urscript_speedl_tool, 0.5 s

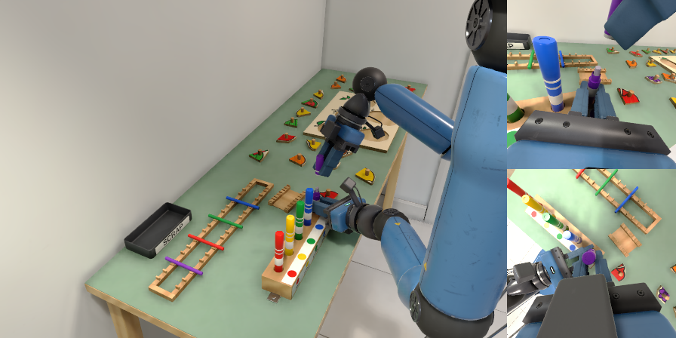R 160 544 836, -43 89 -18, -39 0 92, 17. L 150 642 824, -59 29 75, 79 0 62, 17. Base. Camera 707, -1 54 84, 100 1 0

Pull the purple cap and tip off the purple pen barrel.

speedl(in_tool([-0.079, 0.087, -0.015, 0.00, 0.00, 0.00]), a=5) # right
rq_move(255) # right
speedl(in_tool([0.005, -0.001, -0.003, 0.00, 0.02, 0.00]), a=5) # left
rq_move(180) # left
set_base([0.000, 0.000, 0.000])
